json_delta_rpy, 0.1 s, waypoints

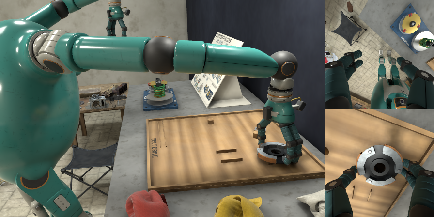R 382 -737 34, 0 1 -100, -31 -95 -1, 96, tips 0 -58 146, 12 56 147, -12 54 147. L 484 147 284, -1 1 -100, 0 -100 -1, 79, tips 0 49 146, 12 -48 147, -12 -48 147. Base. Camera -317 -1100 441, 60 72 -34, 75 -66 -7

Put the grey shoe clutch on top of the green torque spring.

{"right": {"position": {"x": -0.1, "y": 0.4, "z": 1.1}, "rotation": {"roll": -0.5, "pitch": -0.1, "yaw": -0.5}, "grip": 0.63, "thumb": {"thumb_x": 0.0, "thumb_y": 37.2, "thumb_z": -3.0}, "index": {"index_x": 0.0, "index_y": -31.1, "index_z": -1.1}, "middle": {"middle_x": 0.0, "middle_y": -30.7, "middle_z": -2.1}}, "left": {"position": {"x": -0.2, "y": 0.1, "z": 0.0}, "rotation": {"roll": 0.0, "pitch": -0.5, "yaw": 0.3}, "thumb": {"thumb_x": 0.0, "thumb_y": 0.3, "thumb_z": 0.0}, "index": {"index_x": 0.0, "index_y": 0.9, "index_z": 0.0}, "middle": {"middle_x": 0.0, "middle_y": 0.9, "middle_z": 0.0}}, "base": {"forward": -0.3, "left": -0.4, "turn_left": 0.0}}
